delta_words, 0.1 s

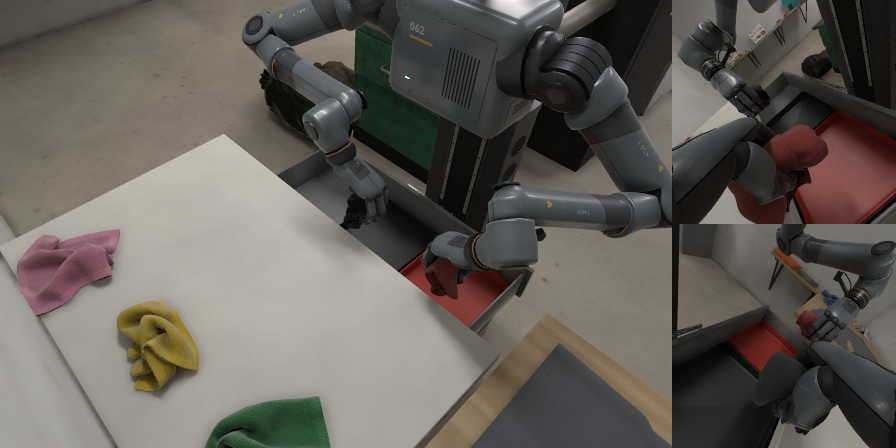R 68 775 748, 1 100 0, 76 -1 -65, 15, tips 16 32 122, 25 63 124, 6 64 124, -14 61 121. L 223 777 574, 0 100 -1, 61 -1 -79, 12, tips 19 -34 122, 25 -62 124, 6 -62 124, -14 -58 121. Base. Camera 953, 0 74 67, 100 0 0

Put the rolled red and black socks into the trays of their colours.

R right 19 down 4 away 6 tipnear 1 cw 1 close 14t502510497i499494499m500497499r500498499 L right 9 down 5 away 13 tipaway 0 close 12t500490497i500506499m500503499r500501500 B500500500
